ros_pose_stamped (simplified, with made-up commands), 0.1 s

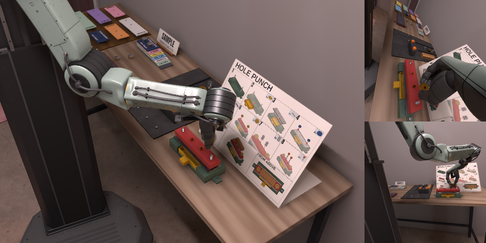R 299 418 103, -1 1 -100, -90 45 1, 19, tips 19 36 148, 31 71 149, 8 76 149, -14 52 67. Base. Camera 1073 6 921, -70 30 -65, 39 92 0
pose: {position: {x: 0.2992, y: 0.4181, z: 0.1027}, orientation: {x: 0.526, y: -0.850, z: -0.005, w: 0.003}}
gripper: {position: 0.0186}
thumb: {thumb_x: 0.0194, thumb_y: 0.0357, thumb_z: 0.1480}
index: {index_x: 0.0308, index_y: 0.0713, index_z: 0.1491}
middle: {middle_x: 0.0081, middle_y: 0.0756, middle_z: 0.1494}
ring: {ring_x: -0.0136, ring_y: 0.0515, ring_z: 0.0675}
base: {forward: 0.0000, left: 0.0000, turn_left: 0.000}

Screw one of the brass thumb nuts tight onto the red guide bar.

pose: {position: {x: 0.3288, y: 0.4133, z: 0.1045}, orientation: {x: 0.523, y: -0.852, z: -0.001, w: 0.000}}
gripper: {position: 0.0038}
thumb: {thumb_x: 0.0206, thumb_y: 0.0520, thumb_z: 0.1432}
index: {index_x: 0.0293, index_y: 0.0635, index_z: 0.1463}
middle: {middle_x: 0.0075, middle_y: 0.0673, middle_z: 0.1462}
ring: {ring_x: -0.0136, ring_y: 0.0516, ring_z: 0.0674}
